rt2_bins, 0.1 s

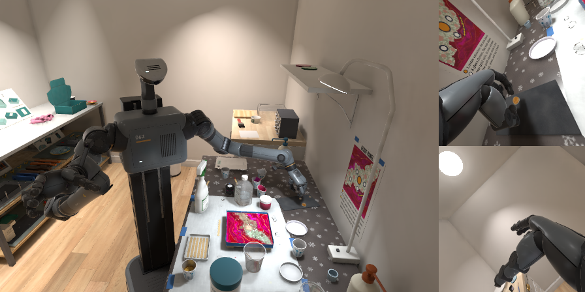R 561 -312 551, 94 32 7, 29 -92 26, 96, tips 17 -13 122, 29 106 123, 6 107 125, -18 107 121. L 306 700 68, 3 14 -99, -99 -9 -4, 11, tips 17 -27 107, 26 -66 109, 6 -44 75, -13 -40 67. Base. Camera 1122 -243 881, -80 44 -42, 47 88 2

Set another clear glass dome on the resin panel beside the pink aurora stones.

0 128 128 128 128 128 128 0 128 128 128 128 128 128 128 128 128 128 128 128 125 139 121 121 130 136 225 128 128 128 128 128 128 128 128 128 128 128 128 128 128 128
